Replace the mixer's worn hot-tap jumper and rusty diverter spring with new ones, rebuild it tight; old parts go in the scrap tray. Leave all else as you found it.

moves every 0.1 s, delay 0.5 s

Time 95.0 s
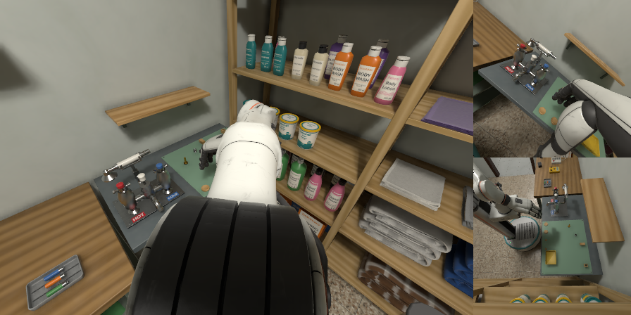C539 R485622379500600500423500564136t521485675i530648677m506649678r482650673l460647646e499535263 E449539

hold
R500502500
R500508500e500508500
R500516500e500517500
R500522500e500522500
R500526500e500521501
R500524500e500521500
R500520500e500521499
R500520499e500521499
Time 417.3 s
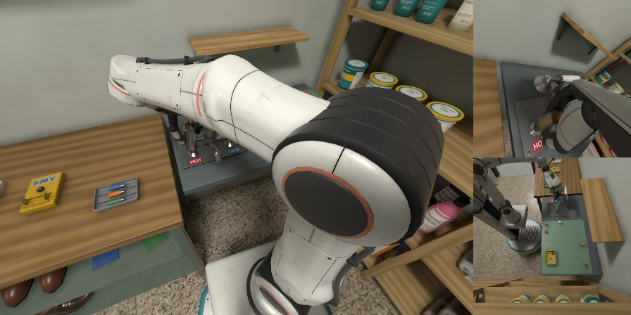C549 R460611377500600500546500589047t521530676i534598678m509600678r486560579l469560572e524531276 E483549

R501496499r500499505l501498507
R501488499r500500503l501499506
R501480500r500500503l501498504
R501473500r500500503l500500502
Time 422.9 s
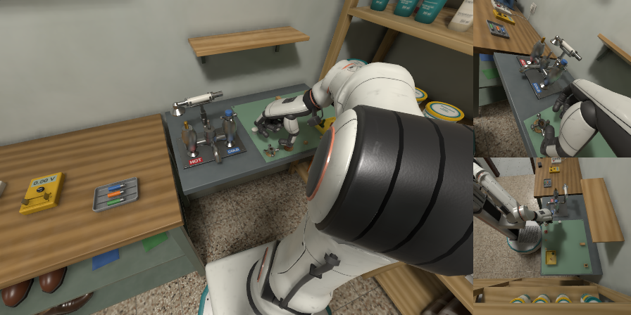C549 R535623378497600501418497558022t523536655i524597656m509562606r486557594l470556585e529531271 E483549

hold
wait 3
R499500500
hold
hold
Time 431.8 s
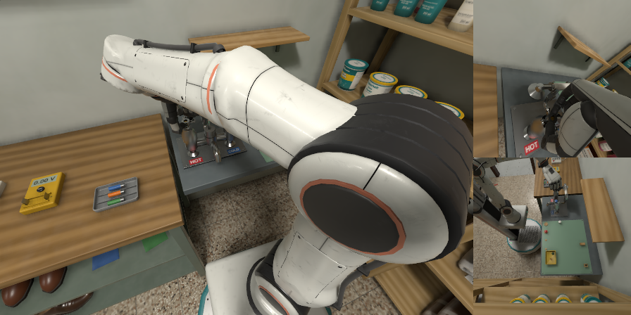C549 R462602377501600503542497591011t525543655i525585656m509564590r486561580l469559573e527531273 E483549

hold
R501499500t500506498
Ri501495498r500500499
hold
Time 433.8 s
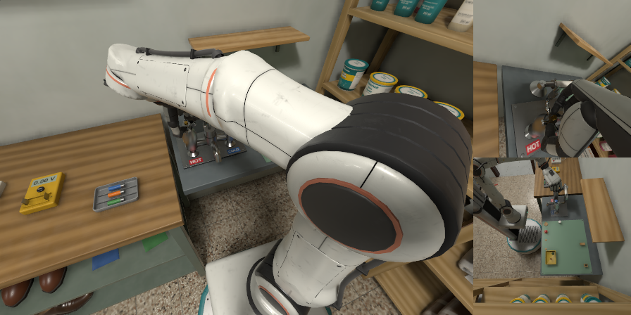C549 R462605377501600502542497591019t524537655i525591656m509564591r486560581l468559573e527531273 E483549

R501465500m500500502r500500503l500500502
R501461500r500500503l500500502
R501462500r500500503l501500502
R501472500l501500502
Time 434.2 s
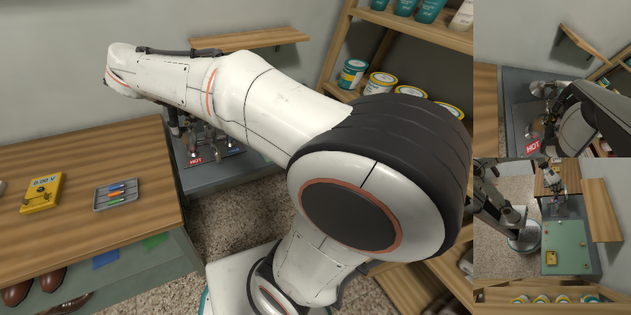C549 R462603377501600503542497591020t524537655i524595657m509562603r486558588l469557579e527531273 E483549

R501483500r500499502
R501493500r500499501l500499501
Rl500499501
hold
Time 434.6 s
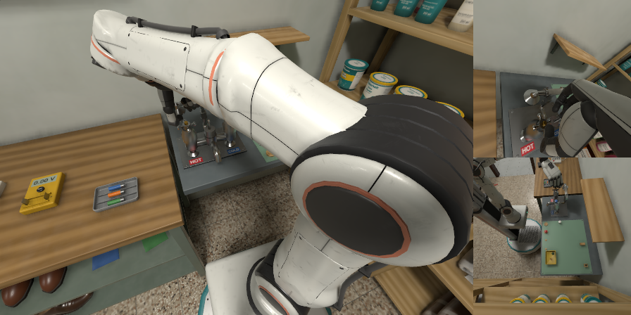C549 R462589377501600503542497591020t524538655i524596657m509562606r486558592l469557582e527531273 E483549

hold
hold
Rt500497505i499506507m500500505
Rt500483517i500522519m498507531
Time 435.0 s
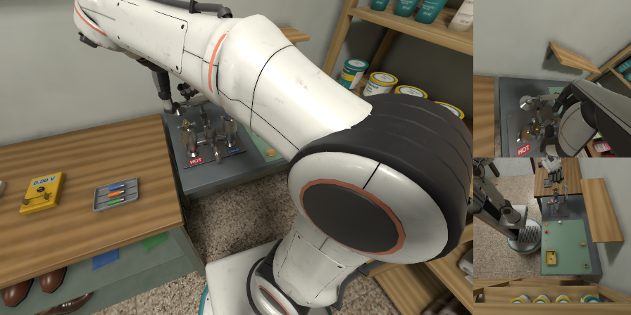C549 R462582377501600502542497591020t524538655i524596657m509562606r486557594l469556584e527531273 E483549

Rt500464521i502541520m498539561
Rt499457514i505541511m498575562
R501499500t498466503i507522502m502570536
Rt498482498i508510498m502547509
Rm502520500
hold
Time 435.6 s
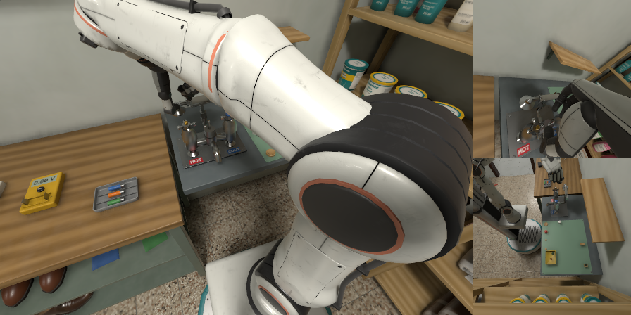C549 R462582377501600502542497591040t524527667i524613672m507564627r486557594l469555584e527531273 E483549

hold
Ri500507498m500501500
hold
hold
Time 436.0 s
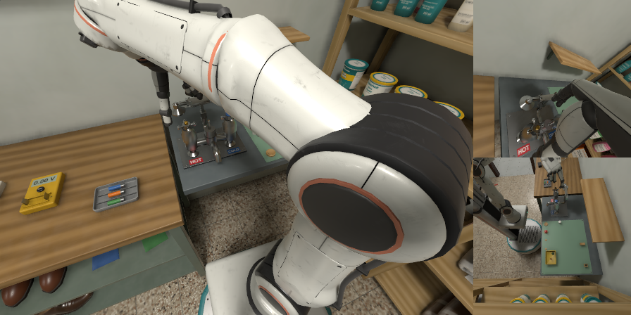C549 R462582377501600502542497591135t522486675i532642679m509643678r486557594l469555584e527531273 E483549

hold
R508501500t499511502i500495501m500496500
R518504501t499516502i500489501m500490500
R532507502501502500500t500516501i500488500m500488500
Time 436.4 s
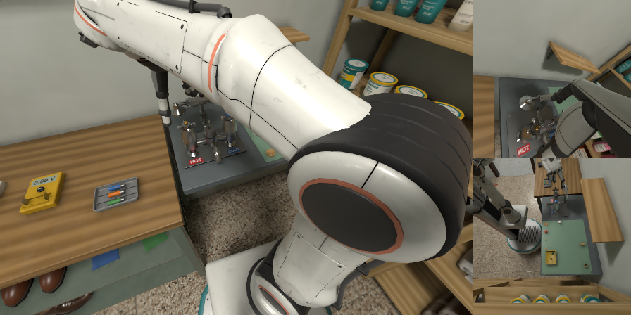C549 R462582377501600502542497591136t522485675i533647678m509649678r486557594l469555584e527531273 E483549

R544509503501503500500t500511500i500489500m500488500
R551511504501503500500t500511500i500489500m500488500
R553513504501503499500t500513500i500488500m500488500
R552513503501503499500t500514500i500489500m500488500
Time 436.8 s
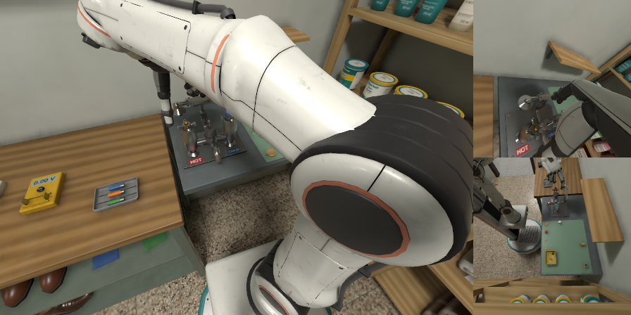C549 R465583377501600502541497591128t521494677i533642678m509644678r486557594l469555584e528531272 E483549

R552514503501503499500t500510500i500489500m500488500
R552514504501503499500t500509500i500488500m500488500
R552515504501503498500t500508500i500488500m500488500
R553515504502503498500t500508500i500488500m500488500
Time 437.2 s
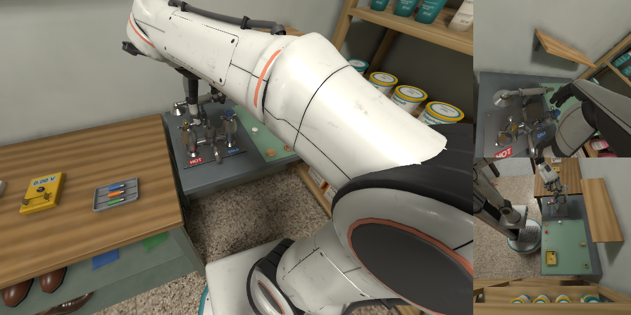C549 R486589379501600503545496589095t521510677i533626678m509628678r486557594l469555584e535531262 E483549

R553516504502503498500t500509500i500488500m500488500
R552517504501504498500t500509500i500488500m500488500
R551519504501504499500t500510500i500489500m500488500
R550520504502503499500t500509500i500494500m500495500
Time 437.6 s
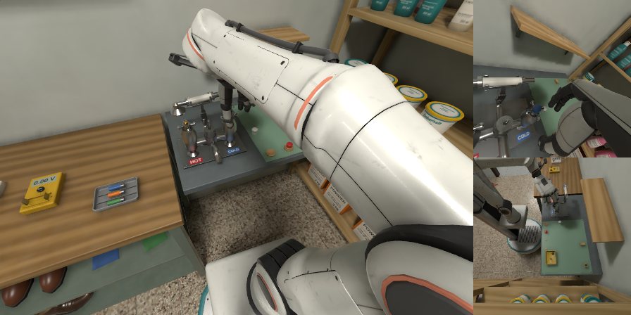C549 R508595381502600504549496587067t521523677i533611678m509612678r486557594l469555584e537533252 E483549

R550522503502503498500t500504500i500497500m500496500
R546524503501503498500t500499500i500499500m500499500
R540526503501503498500t500503499i500497499m500496499r500500499
R527523502t500502500i500499500m500499500r499500500
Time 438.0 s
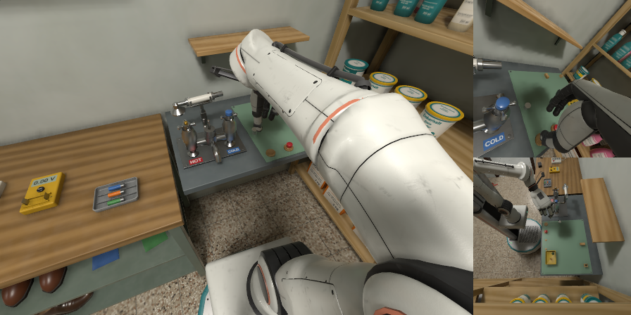C549 R530603382502600505553494585041t521534677i533596678m509597678r486557594l469555584e533534247 E483549

R513517501r499500500
R505509501r500500501
Rr501500500
R500500500
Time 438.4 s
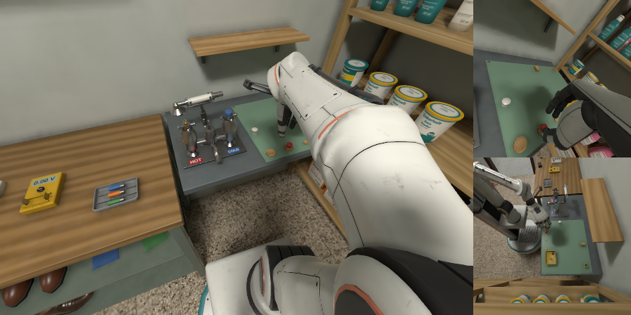C549 R550613384503600506556493583033t521538677i533592678m509593678r486557594l469555584e527534248 E483549

hold
hold
R500499500
hold
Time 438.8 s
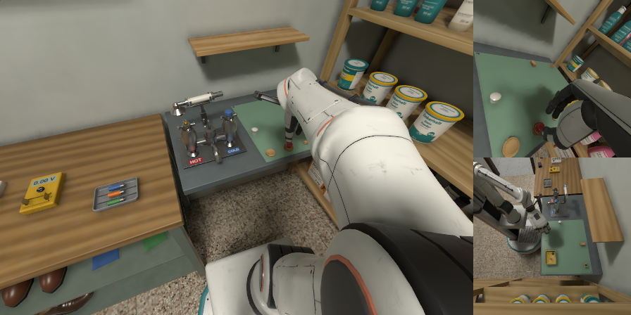C549 R554618384504600507556492582031t522540677i533592678m509592678r486557594l469555584e526533250 E483549

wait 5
R500500500
hold
hold
R499507499
R498515499
R499523499
R500525500501500500500
R499520499
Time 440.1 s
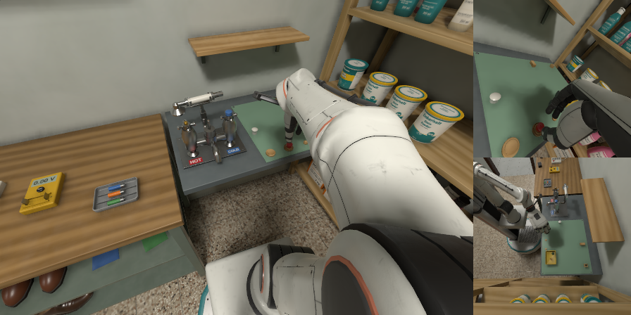C549 R554618384505600507556492582031t522540677i533592678m509592678r486557594l469555584e527533250 E483549

R499511499
R500504500
hold
hold
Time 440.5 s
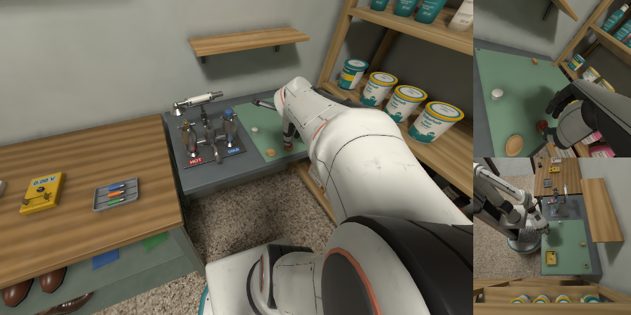C549 R553626384505600507556492582031t522540677i533592678m509592678r486557594l469555584e527533252 E483549

hold
Rt500506500i500494500m500495500
hold
Rt500506500i500494500m500495500
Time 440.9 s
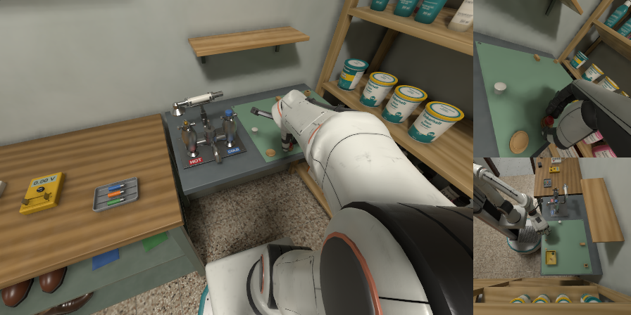C549 R553630384505600507556491582031t522540677i533592678m509592678r486557594l469555584e527532253 E483549

Rt500505500i500494500m500495500
Rt500505500i500494500m500495500
Rt500500499i500496500m500499500
Rt501510497i499496498m500496498r500500498l501500499
Rt502519494i498493497m500493496r500500496l501501496
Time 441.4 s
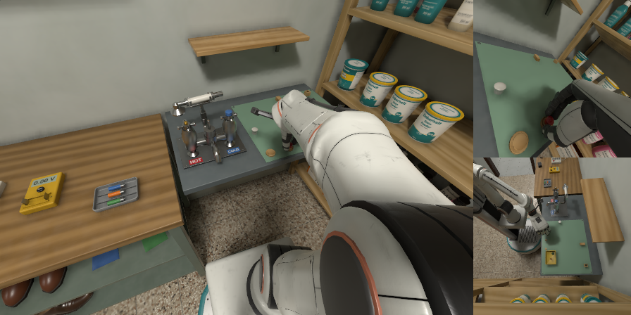C549 R553630384505600508556491582020t522546677i533586678m509587678r486557594l469555584e527532253 E483549

Rt502520494i499493497r500500496
Rt501518495i499492497m500492497r500500496l501501496
Rt501517495r500500496l501501497
Rr500500496l500501497
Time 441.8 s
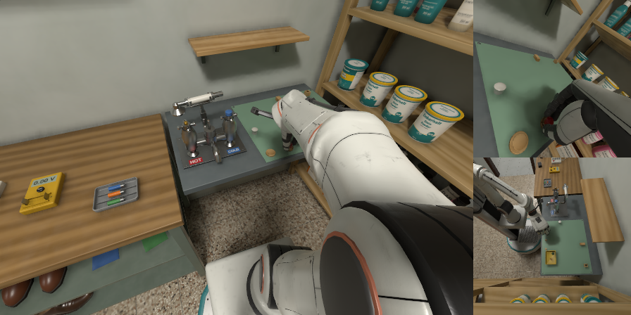C549 R553630384505600508556491582016t522546677i534583679m509585678r486557593l470555584e527532253 E483549

Rr499501496l500501497
Rr499501496l500501497
hold
R500496500r500501496l500501497
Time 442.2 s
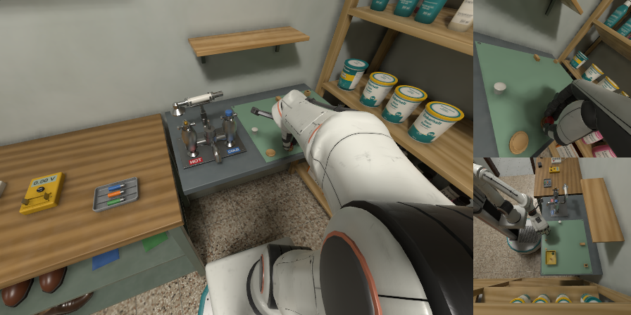C549 R553630384505600508556491582014t522549677i534583678m509585678r486557588l470557579e527532253 E483549

R500489500
R495477499
R485466499t502517495r500502499l500500499
R474462498499499500500t502518494i498491497m499491496
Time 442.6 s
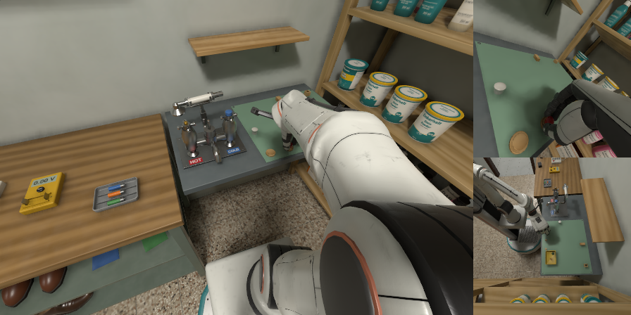C549 R553630384505600508556491582014t522548677i534583678m509585678r486557583l470558575e527532253 E483549

R465463497499498500500t502520494i498490497m499490496r499502499
R459467497500497500500t503522493i498489497m499489495r499502499
R456470497500497500500t503523492i497489496m499488495
R455472496499497501500
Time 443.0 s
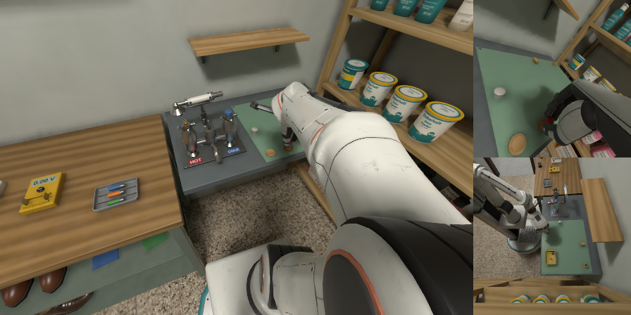C549 R550621384505600508556491582014t522548677i534583678m509585678r486559580l469559573e527533249 E483549

R453474496499497501500
R451476496499497501500
R451479497499497501500
R450480497499497501500
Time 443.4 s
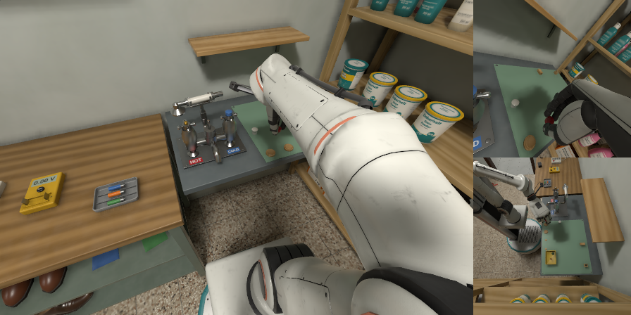C549 R533606382506599509554490584013t522549676i534582678m509585678r485561580l469559572e533535245 E483549

R450481496499497501500
R449482496499497501500
R449484496499497501500
R448487496499496501500
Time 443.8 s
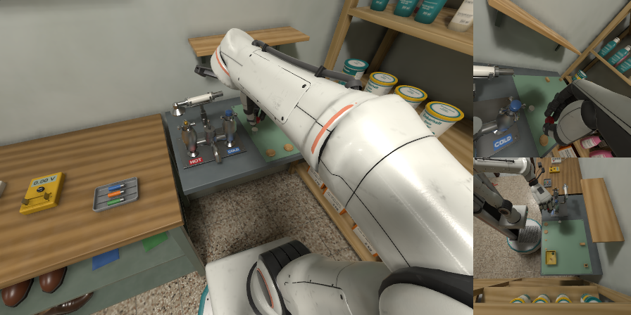C549 R512595381505599509550490586013t522549676i533583678m508584678r485561579l469559572e538534250 E483549

R447490496499496501500
R447494496499497501500
R448501495499497501500
R457510496499497501500
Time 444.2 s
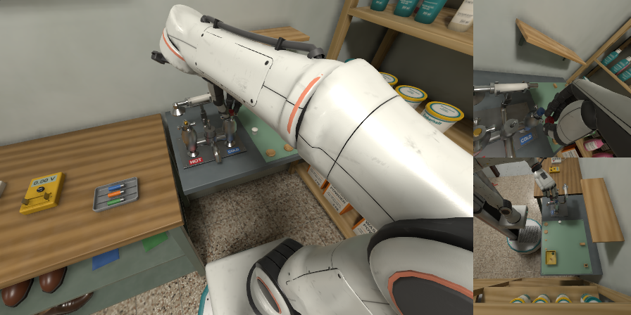C549 R491587379505599509547490588013t522549676i533583678m508584678r485561579l469559572e538532259 E483549

R472519498
R485522499500499501500
R495517500t501522493i498488496
R501510500
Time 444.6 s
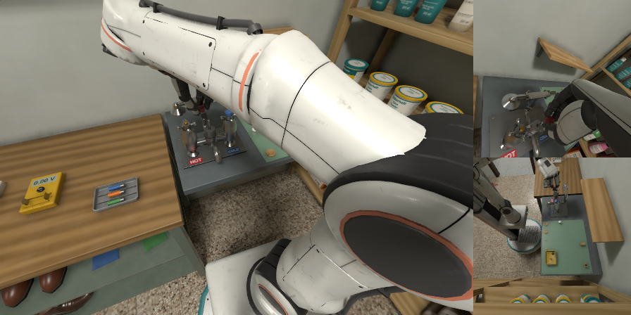C549 R468585377505600508543491590013t522549676i533583678m508584678r485561579l469559572e530531270 E483549

hold
hold
hold
hold
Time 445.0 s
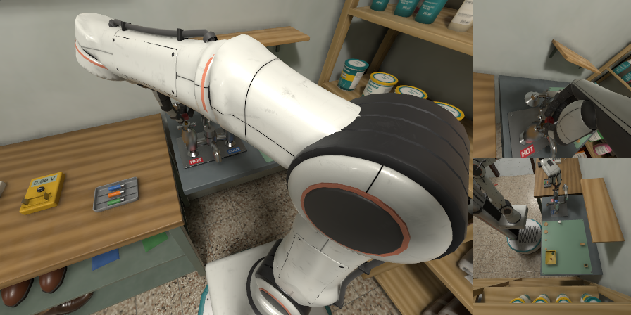C549 R459592377505600508542491590013t522549676i533583678m508584678r485561579l469559572e526531273 E483549

hold
hold
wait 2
R502500499500499500500
R502501499
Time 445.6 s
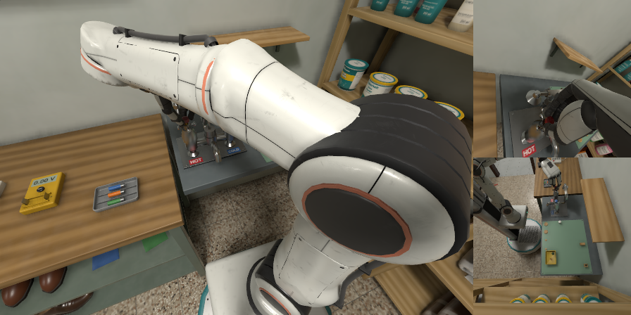C549 R460593377504600508542491590013t522549677i533582678m508584678r485561579l469559572e527531273 E483549

R501502500
R501502500
R501503500
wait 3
R501502501
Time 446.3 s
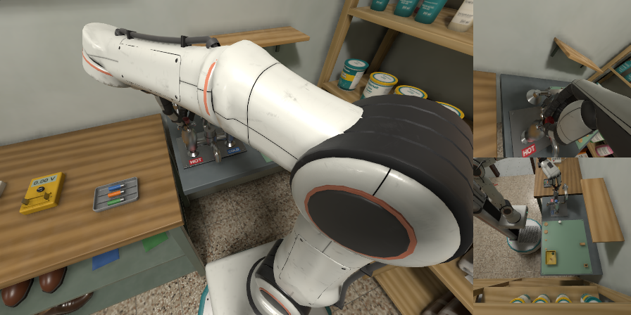C549 R460594377504600508541491591013t522549677i533582678m508584678r485561579l469559572e527531273 E483549

R500502502
R500502500
R500502499
R501502498
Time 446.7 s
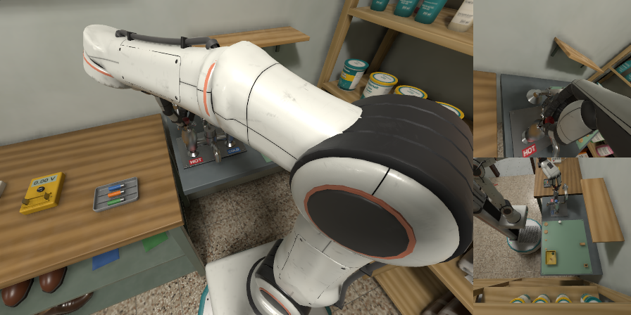C549 R460595377504600508541491591013t522549676i533582678m508584678r485561579l469559572e527531273 E483549

R502499497
R503499498
R504499500
R504499501
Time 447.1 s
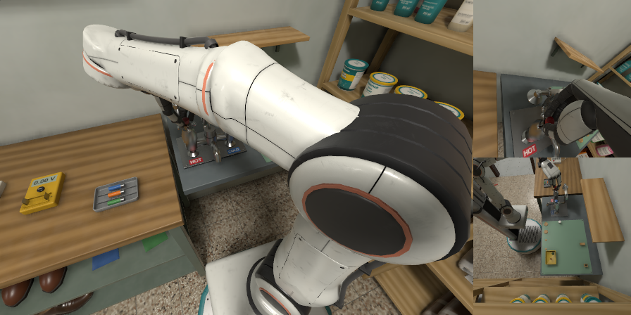C549 R459595377504600508541491591013t521549677i533582678m508584678r485561579l469559572e527531273 E483549

R503499502
R501499503
R500499502
R501499500
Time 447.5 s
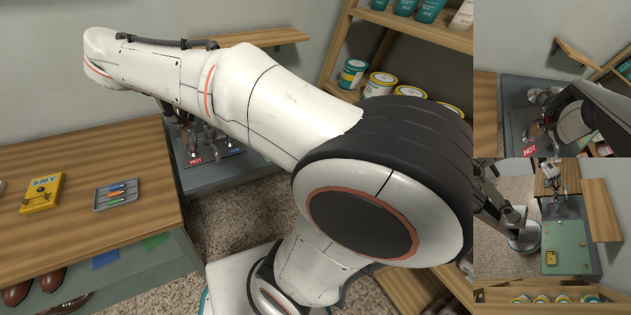C549 R460595376504600508541491591013t521549677i534582678m508584678r485561579l469559572e528531272 E483549

hold
hold
hold
hold
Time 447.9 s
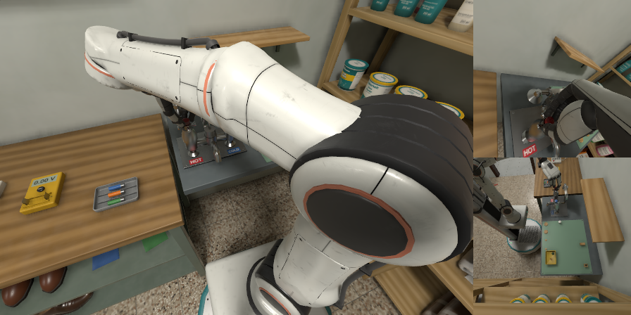C549 R460595377504600508541491591013t521548677i533582678m508584678r485561579l469559572e527531273 E483549

R501500499
R501501499
R501502499
R501502499
hold
R501501500
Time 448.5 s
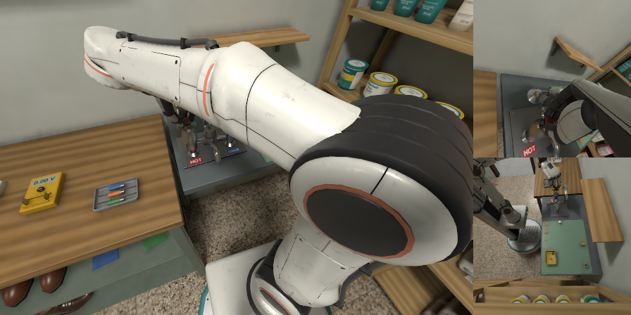C549 R460595377504600508541491591013t521548677i533582678m508584678r485561579l469559572e527531273 E483549

hold
hold
Rt501518494i499492497m500492496
R501502500t500506498i500497499m500497499
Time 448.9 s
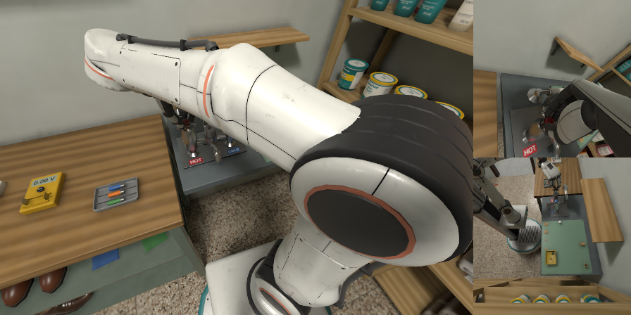C549 R460596376504600508541491591013t521549677i533582678m508584678r485561579l469559572e527531273 E483549

R501501500t500499500i500501500m500501500
Rt500499500i499501500m500501500
Rt500498500i499502500m500502500
Rt500498500i500502500m500502500
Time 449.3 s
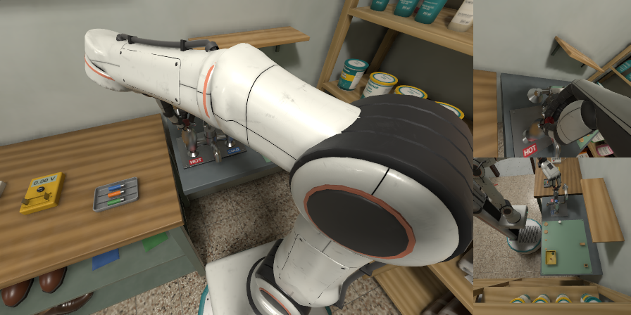C549 R460596377504600508541491591013t521548677i534582678m508584678r485561579l469559572e527531273 E483549

Rt500495500i500507500m500505500r500499502l500499502
Rt500495500i500509500m500507500r500500505
Ri500509500m501507500r500498505l501498507
Rt501499500r501495506l501499504
R501498499t501498500r500497506l502497505
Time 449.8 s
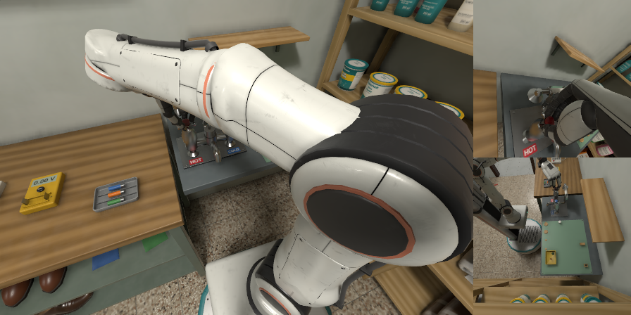C549 R460596377504600508541491591018t521546677i533584678m508587678r485561579l469559572e527531273 E483549

R501492499t500497500r500498505l501498504
R502485500t500498500l501498504
R508481500r500500503
R516482501499500501500l501500502
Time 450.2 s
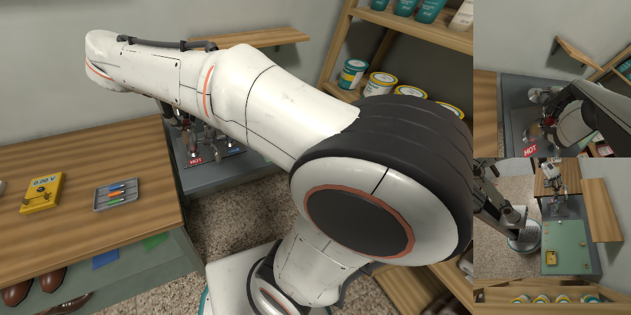C549 R460596377504600508541491591032t521541677i533593678m509594678r486559585l469557577e527531273 E483549

R531485503499499501500r500501502
R544489506499498501500r500501502l500501502
R551493510498498501500l500501501
R553497515
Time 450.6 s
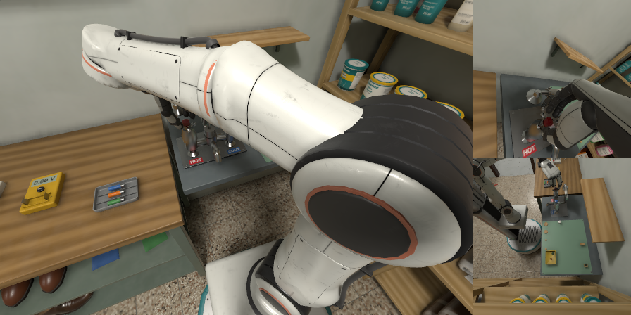C549 R460592376504600508541491591035t521539677i533594678m509595678r486556591l470555582e528531272 E483549

R551501519499499500500
R550504521499498500500
R547508525499498500500
R546513527499499500500
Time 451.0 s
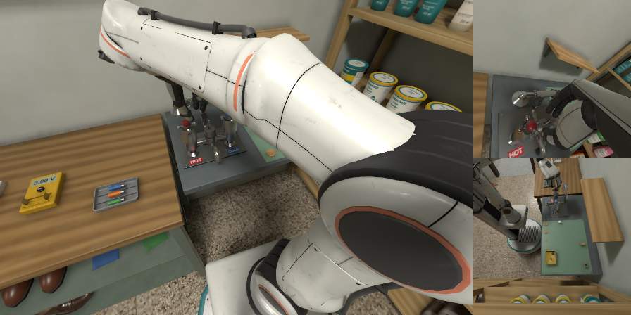C549 R474587378502600506539493592035t521539677i533594678m509595678r486557593l470555584e535531264 E483549

R542519529499499500500
R538524529
R533531529500499500500
R527537526
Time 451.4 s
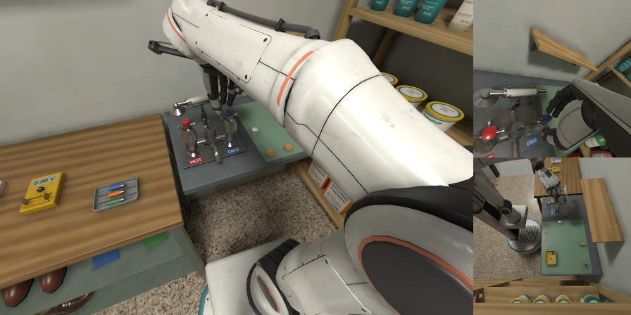C549 R496588386501600503536497593035t521539677i533594678m509595678r486557594l470555585e534531260 E483549

R519543521500500499500
R512544514
R506534507501500500500
R502522502
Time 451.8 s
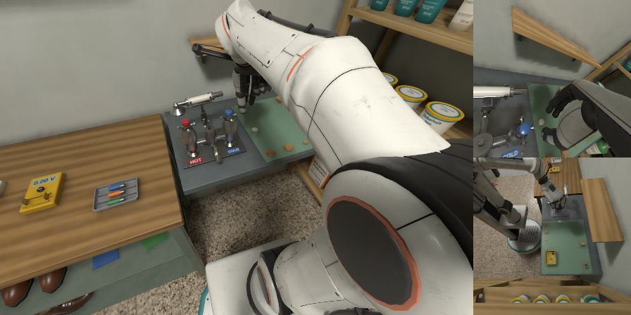C549 R514597398500600501534500594035t521539677i533594678m509595678r486557594l470555585e530531266 E483549

R499511500
hold
hold
hold
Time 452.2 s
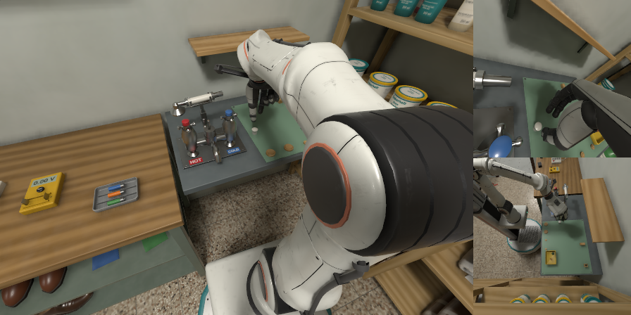C549 R521614406500600499533501594035t521539677i533595678m509595678r486557594l470555585e528531274 E483549

hold
hold
hold
R500506499
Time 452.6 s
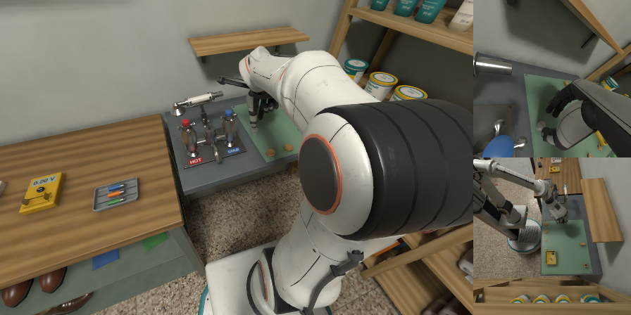C549 R521619407499600500533500594035t521539677i533594678m509595678r486557594l470555585e528531274 E483549

R500514499
R500522499
R500525498
R500520499
R500512499
R501504499
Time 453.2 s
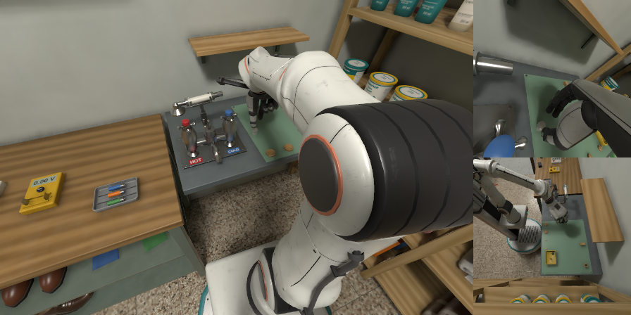C549 R521621407500600500533500594035t521539677i533594678m509595678r486557594l470555585e528531275 E483549

hold
hold
hold
Rt500503500i500498500m500497500
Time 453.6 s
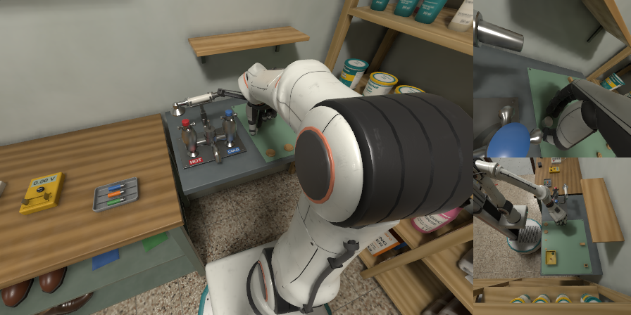C549 R521630407500600500533500594035t521539677i533594678m509595678r486557594l470555585e528531278 E483549

Rt500505500i500496500m500495500
Rt500505500i500496500m500495500
Rt500505500i500496500m500495500
Rt500504500i500496500m500495500
Rt500504500i500496500m500495500
